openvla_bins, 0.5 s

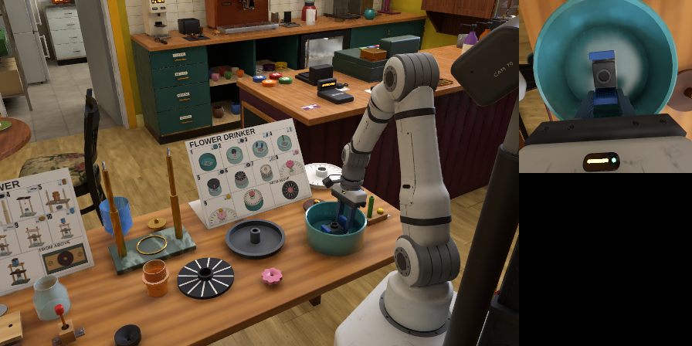R 269 155 1316, -8 93 37, -47 -36 80, 39. Base. Camera 818, -1 -88 -48

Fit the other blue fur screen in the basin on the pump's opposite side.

127 133 131 146 136 113 68 128 128 128
